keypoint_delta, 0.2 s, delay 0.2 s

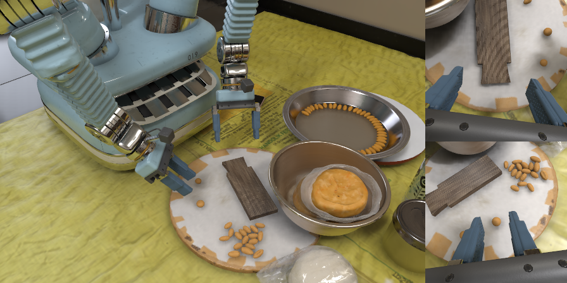R -61 599 548, 69 72 -8, -12 1 -99, 38. L 64 594 711, 6 85 -52, -99 -1 -12, 94. Camera 708, 0 65 76, 100 0 0

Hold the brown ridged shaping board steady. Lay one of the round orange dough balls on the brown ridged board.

R511523503498502501499501501 L491525492503503501503502504
